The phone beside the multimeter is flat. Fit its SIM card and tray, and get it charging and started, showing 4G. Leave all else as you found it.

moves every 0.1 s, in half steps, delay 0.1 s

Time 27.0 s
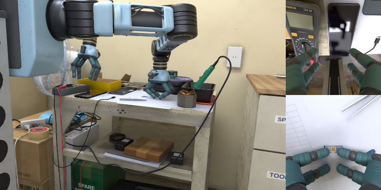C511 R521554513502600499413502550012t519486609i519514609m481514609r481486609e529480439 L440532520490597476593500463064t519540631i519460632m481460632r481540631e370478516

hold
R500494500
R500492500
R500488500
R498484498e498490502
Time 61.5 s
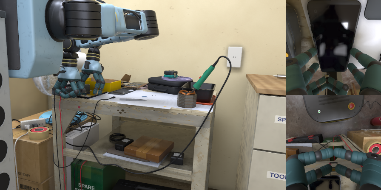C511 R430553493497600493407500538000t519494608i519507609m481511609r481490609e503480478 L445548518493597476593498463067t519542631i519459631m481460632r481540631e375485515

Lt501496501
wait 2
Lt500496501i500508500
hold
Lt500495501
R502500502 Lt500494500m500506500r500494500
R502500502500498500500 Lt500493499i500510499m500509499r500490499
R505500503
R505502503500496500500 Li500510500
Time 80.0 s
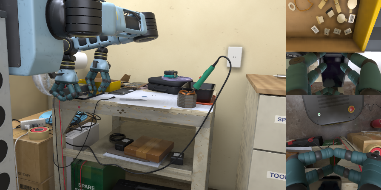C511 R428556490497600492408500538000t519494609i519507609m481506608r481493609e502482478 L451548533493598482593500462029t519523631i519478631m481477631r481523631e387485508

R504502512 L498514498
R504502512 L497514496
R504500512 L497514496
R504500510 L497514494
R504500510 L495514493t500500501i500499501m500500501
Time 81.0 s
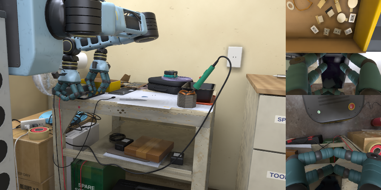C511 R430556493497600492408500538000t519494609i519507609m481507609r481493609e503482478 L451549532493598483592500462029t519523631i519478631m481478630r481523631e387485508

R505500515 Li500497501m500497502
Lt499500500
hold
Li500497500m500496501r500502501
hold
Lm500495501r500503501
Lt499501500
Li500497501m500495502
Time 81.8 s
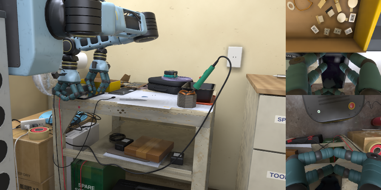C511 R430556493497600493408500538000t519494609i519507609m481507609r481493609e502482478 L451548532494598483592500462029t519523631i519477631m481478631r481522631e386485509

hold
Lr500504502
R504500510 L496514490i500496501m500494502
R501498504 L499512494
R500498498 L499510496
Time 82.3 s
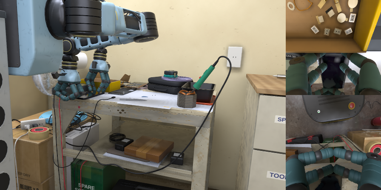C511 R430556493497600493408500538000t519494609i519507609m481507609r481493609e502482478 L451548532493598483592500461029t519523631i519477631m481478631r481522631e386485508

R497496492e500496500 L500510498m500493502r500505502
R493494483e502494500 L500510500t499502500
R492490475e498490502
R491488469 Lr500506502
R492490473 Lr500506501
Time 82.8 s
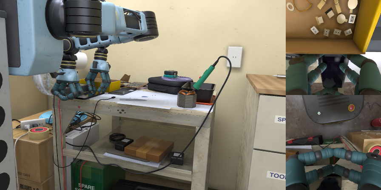C511 R429555490497600493408500538000t519494609i519507609m481507609r481493609e502481478 L451548533493598482593500462030t518523631i519476631m481477631r481521631e388485507

R495494483 Lr500507501
hold
Li500498500r500507501
hold
hold
R524488500t500500499i500500499m500499499r500501499
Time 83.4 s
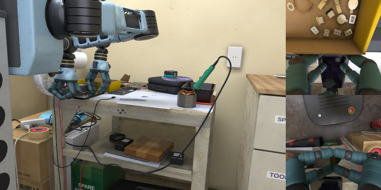C511 R428554488497600492408500538000t519494609i519507609m481507609r481493609e502480478 L451548533492598482593500462031t518523631i519476631m481477631r481523631e388485507

R551476500502498500500t500495500i500504500m500504500r500496500 Lr500506501
R575466502t500490500i500509500m500510500r500490500 Lt500501500i500499500
R588464506504498497500t500489501i500510501m500511501r500489501 Lm500493501
R595468513502498498500t500493501
R599474523502498498500m500504500r500496500 Lt501501501
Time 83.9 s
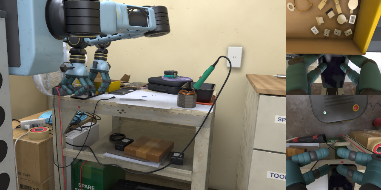C511 R441548488497600494407499537015t519484609i519515609m481515609r481485609e512477470 L451548533492598482593500462032t518523631i519475631m481477631r481524631e388485507

R597484535m500501500 Li500501500m500498501r500502501
R596492543502498498500 Lt500495499i500510498m500509498r500492498
R593500550t500501500i500499500m500499500r500501500e527494453 Lt500490497i500517495m500517495r500484495
R589502551 Lt500489497i500517495m500518495r500483495
R576502545 Lt500495499i500508498m500509498r500491498
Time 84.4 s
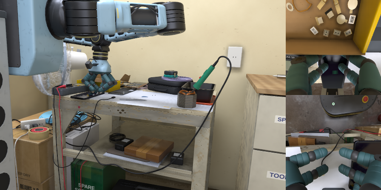C511 R462546496497600495407499536018t519483609i519517609m481517609r481483609e522476455 L451549533493598482592500462016t518518629i519486629m481485629r481515629e388486507

R560502535502500498500 Lt500508502i500489503m500488503r500511503
R536502523 Lt500511503i500486504m500486504r500514504
Lt500512503m500487503
R505500503 Lt500510503i500492502m500489503r500510503
L498506498i500494501m500490502r500508502
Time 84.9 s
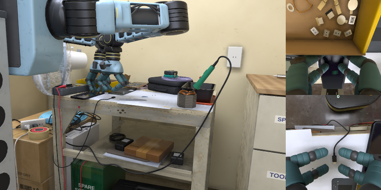C511 R471546502498600495407500536017t519484609i519517609m481517609r481483609e524476451 L451549533493598483593500462025t518522630i519480630m481481630r481519630e387485508

Lt501507502i500494501m500491502r500508502
Li500496501r500507502
R498506500500498500500 Li500500501m500494502r500506502
R496518501 Li500502500
R496528501500496500500 Lt500504501
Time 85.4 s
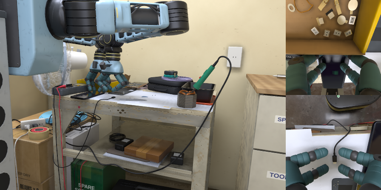C511 R472547502498600495406500535017t519484609i519517609m481517609r481483609e524476451 L451548533493598482593500462034t519525632i519475631m481475631r481523631e387485508

R496536501500494500500 Lt500503501m500496501
R496538501 Lt500502501m500497501
R496536501
R498526498 Lt500501500
R500514498 Lm500498501
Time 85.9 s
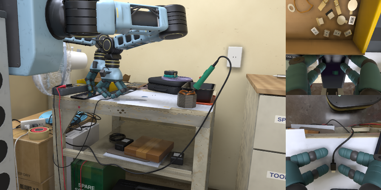C511 R471554503498600495405500533017t519484609i519517609m481517609r481483609e524479453 L451548533493598482593500462033t519525632i519477631m481475631r481524631e388485508

Lt499501500
Lt499500500m500499501
Lt499499500r500503501
hold
Rt500505500i500495500m500496501r500504501 Lt500498500
Lm500500501
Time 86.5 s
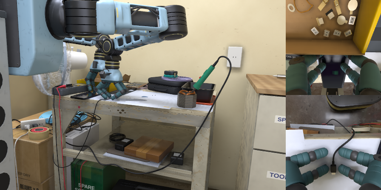C511 R471555503498600496405500533017t519484609i519516609m481517608r481484608e524480453 L451548533493598482593500462032t518525632i519477631m481475632r481524631e388485507

Rt500505500i500495500m500500501r500504501 Lr500502500
Rt500505500i500495500r500505501 Lt501498499m500501500
Rt500505500i500495500r500505500
Rt500505500i500495500 Lr500501500
Rt500505500i500495500r500499500
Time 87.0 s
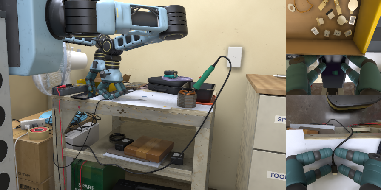C511 R471555503498600496405500533001t519492609i519509609m481517609r481489609e524480453 L451548533492598482592500462030t519523631i519477631m481476631r481525631e388485507

Rt500505500i500495500
Rt500506499i500494499 Lr500500501
Ri500494499 Lm500501500
Lr500499501
R500506498500498498500i500493498 Lm500502500
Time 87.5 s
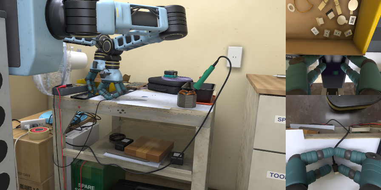C511 R471555503498600495405500533000t519495611i519507611m481517609r481488609e524480453 L451548533492598482593500462030t519522631i519477631m481476631r481525631e388485507

Rt500503497i500496496m500498499r500502499
Rt500504497i500495496m500497499r500503499
R500506498500500500500 Lm500503500r500499500
Rt500504497 Lr500498500
hold
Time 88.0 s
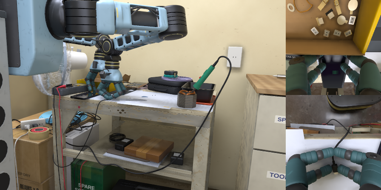C511 R471555503498600495405500532000t519496610i519507610m481515608r481490608e524480453 L451548533493598482593500462030t519522631i519477631m481476631r481524631e388485507

hold
R498500500t500504497i500494496m500498499r500501499 Lm500504500
R498498500
R498496500 Lr500497500
R500494500 Lm500505500
R500492500r500501499
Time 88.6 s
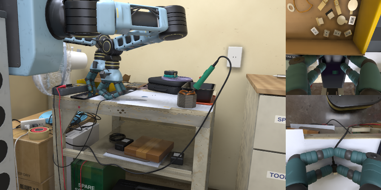C511 R471555503498600495405500532000t519496610i519507610m481514607r481491607e524480453 L451548533492598482592500462029t519522631i519477631m481476631r481524631e388485507

hold
Lr500496500
R498496498 Lm500505499
hold
hold
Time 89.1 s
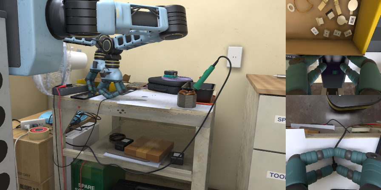C511 R471554503498600495405500532000t519496610i519507610m481513607r481491607e524479453 L451548533492598482592500462029t519522631i519477631m481477631r481523631e388485507

Lm500503500
R500500500 Lm500501500r500498501
hold
Lm500499500
hold
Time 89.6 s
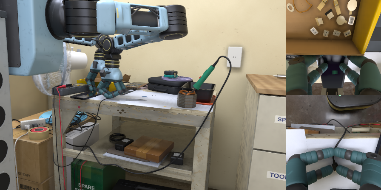C511 R471554503498600495405500532000t519496610i519507610m481513607r481491607e524479453 L451548533493598482593500462030t519522631i519476631m481480631r481522631e388485507

Li500501500m500498500r500500501
Lm500498501
R498500500t500503497i500495496 Lm500497501r500501501
R498502500502498500500t500497499i500500498m500501501r500497501
R496502501504496497500t500491499i500506499m500502502r500495502 Lm500497500
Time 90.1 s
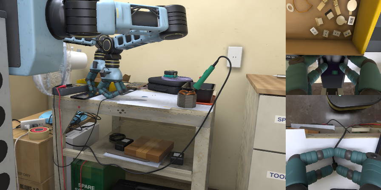C511 R471554503498600495405500532000t519496610i519507610m481513607r481491607e524479453 L451548533493598482593500462030t519522631i519477631m481479631r481521631e388485507

R496502501504494497500t500490499i500508499r500494502 Li500501500m500496501
R496502501504494497500t500492500i500507500m500502502 Lr500502500
R496502501504494499500 Lm500496501
R498502500504496499500
Li500501500r500502501
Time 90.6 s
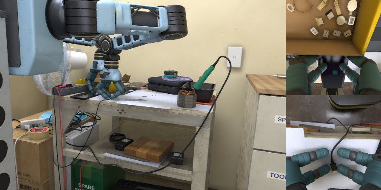C511 R471554503500600498404500528014t519485609i519515609m481515609r481486608e524479453 L451549533493598482593500462029t519522631i519477631m481478631r481522631e388485507

R498500498 Lt499501500
Lm500495501r500503501
hold
Lm500494501
hold
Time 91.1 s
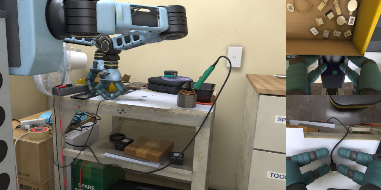C511 R470554503500600499404500528014t519485609i519515609m481515609r481485609e524479453 L451549533493598482593500462030t518523631i519477631m481478631r481522631e388485507

hold
R500498500496498503500t500501500i500498499m500498499r500501500 Lr500504501
R500496500492494503500t500503498i500496497m500495497r500504498
R500496498489492506500t500501500i500499500m500498499r500501500 Lm500495502
R500498498489490506500t500502499i500497499m500497499r500503499 Lr500504502
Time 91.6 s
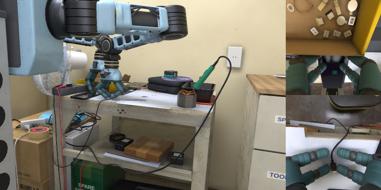C511 R471554503498600496403499526011t519486608i519513608m481512608r481487608e524479453 L451549533493598482593500462030t518523631i519477631m481477631r481522631e388485507

Rt500500501i500501501m500502501r500499501
Ri500501501 Li500500501
Li500499500
Rm500501501r500499501 Lr500505501
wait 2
R500502500
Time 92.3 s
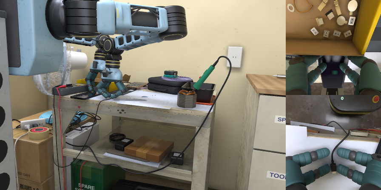C511 R471554502496600492403498522011t519486609i519514609m481514609r481486609e524480453 L451548533492598482593500462030t518523631i519477631m481477631r481522631e388485507

R500504500 Lr500505501
R500506500
R500506498
R498506498 Lr500506501
R498508498 Lm500494501
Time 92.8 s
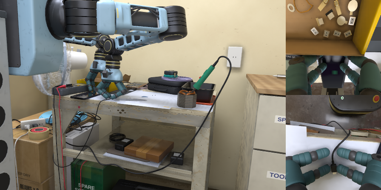C511 R471555502496600493403498522011t519486609i519514609m481514609r481487608e524480453 L451548533492598482593500462030t518523631i519477631m481477631r481523631e388485507

hold
hold
Rr500500502 Lr500505502
Rt500505500i500495500m500496501r500504501
hold
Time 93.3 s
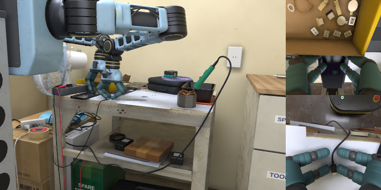C511 R471555502497600493403498523011t519486609i519514609m481513608r481486608e524480453 L451548533492598482593500462031t518523631i519477631m481477631r481523631e388486507

Rt500505500m500496501r500499501
R500506500t500505500i500495500m500501501
Rt500505500i500495500
Rt500505500i500495500
Rt500505500i500495500
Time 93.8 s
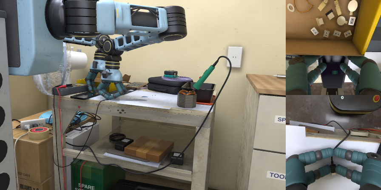C511 R471555502496600493403498522000t519494609i519507609m481511608r481488607e524480453 L451548533493598482593500462031t518523631i519477631m481476631r481523631e388486507

Rt500506500i500494500
Rt500505499i500494499
Rt500502498i500497498m500500501r500500501
Rt500504496i500494496m500496499r500504499
Rt500505495i500493495m500496498
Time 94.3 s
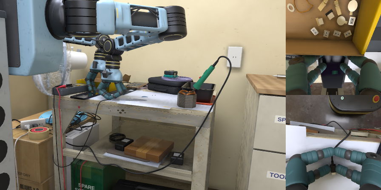C511 R471555502496600492403498522000t519495611i519507611m481512608r481487608e523480453 L451548533493598482593500462031t518523631i519477631m481476631r481523631e388486507

Rt500505496
R500504498
R500500498 Lm500496501
R500496500
R500494500
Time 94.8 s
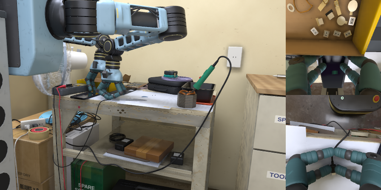C511 R471555502496600492403498523000t519496610i519507610m481510608r481489607e524480453 L451548533493598482593500462031t518523631i519477631m481476631r481523631e388486507

R498492500
R498492500
R498492500 Lm500497501
Lm500497501r500506501
Lm500497502
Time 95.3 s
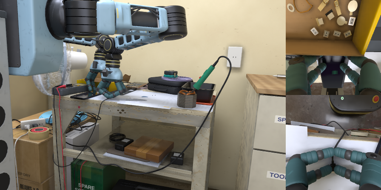C511 R471553502496600492403498522000t519496610i519507610m481509607r481490607e524480453 L451548533493598482593500462031t518523631i519477631m481476631r481523631e388486507

hold
hold
hold
hold
hold
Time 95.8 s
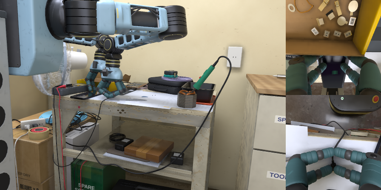C511 R471553502496600492403498522000t519496610i519507610m481508607r481490607e524480453 L451548533492598482593500462030t518523631i519477631m481477631r481524631e388485507

R500500498
Lr500504501
Lm500496501
Rt500503497 Lr500503502
R498500500
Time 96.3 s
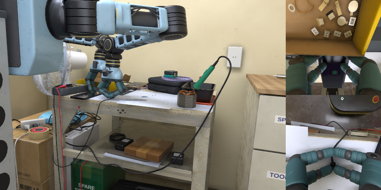C511 R471553502496600492403498522000t519496610i519507610m481508607r481490607e524480453 L451548533492598482593501462030t518523631i519477631m481477631r481524631e388485507

hold
Rt500502498i500496497m500501501r500499501
Rt500501498
Ri500497497
Rr500499500
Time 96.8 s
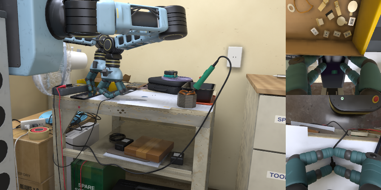C511 R471553502496600492403498522000t519495610i519507610m481509607r481490608e524480453 L451548533493598482593500462030t518523631i519477631m481476631r481523632e388485507

Lm500498500r500503501
Rt500501498
Ri500498498
hold
Rt500498499i500502499m500502500r500499500
Rt500493500i500507500m500504501r500498501
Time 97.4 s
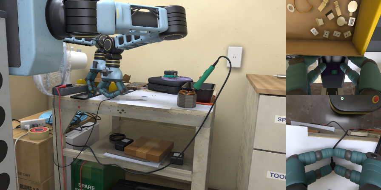C511 R471553502496600492403498522000t519494609i519507609m481509607r481489608e524480453 L451548533493598482593500462030t518523631i519477631m481476631r481523631e388485507

Rt500490500i500509500m500505501r500497501
Rm500504501
Rt500496500r500498501 Lm500499500r500503500
Lm500499501
R500500500508500499500e503492493
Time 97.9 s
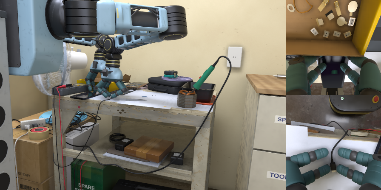C511 R471553502496600492403498522015t519484609i519515609m481514608r481486609e524480453 L451548533493598482593500462030t518523631i519477631m481476631r481523631e388486507

R500502498514498496500t500501500i500499500 Lm500499501r500503501
R502502498517498495500 Lm500499501
R500502498519498495500 Lt500496499i500506499m500506499r500495499
R500504498 Lt500492498i500513497m500513497r500487497
R500504498510498498500 Lt500488497i500518494m500519494r500481494
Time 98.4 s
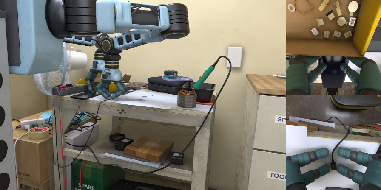C511 R471554502499600502402498521014t519485609i519515609m481514609r481486609e525479451 L451549533492598482593500462026t518522630i519479631m481477631r481523631e388485507

Lt500503501i500496501m500498501r500502501
R498502498502500500500 Lm500490503r500509503
Lt501511503m500488503r500512503
Lt501509503i500492502m500489503r500510503
Lt501507502i500494501m500491502r500508502
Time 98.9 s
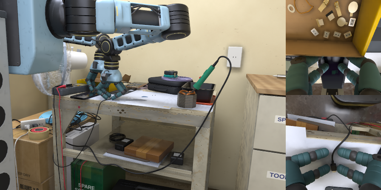C511 R471555502499600505402498521014t519485609i519515609m481514609r481486609e525479450 L451549533493598482593500462024t518521630i519481630m481481630r481519630e388485507

Li500494501m500492502r500508502
R500498500 Lt500506502m500492502
Lt500506501i500497501
R500496500 Lr500506502
Li500501500r500505501
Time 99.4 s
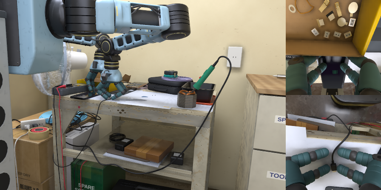C511 R471554502499600505402498521014t519485609i519515609m481514609r481486609e525479450 L451548533493598482593500462033t519524631i519475631m481477631r481524631e388485507

R498498500 Lt500503501i500502500m500494501
hold
Lt500501500
Li500502499
Lt500501500r500503501
Lt500499500
